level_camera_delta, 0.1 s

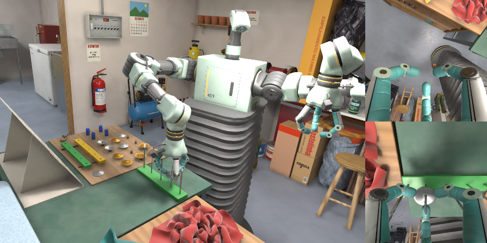R 2 520 803, 0 100 0, -23 -1 97, 38, tips 0 -29 132, 23 12 132, -22 13 132. L 423 292 726, 0 100 0, -99 0 -11, 31, tips 0 23 132, 20 -12 133, -20 -12 133. Base. Camera 1410, 3 36 93, 100 -8 0

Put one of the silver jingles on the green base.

R499536500500500500485t500501500i496499498m504499499 L500500500500500500501t500500500i500500500m500500500 B500500500
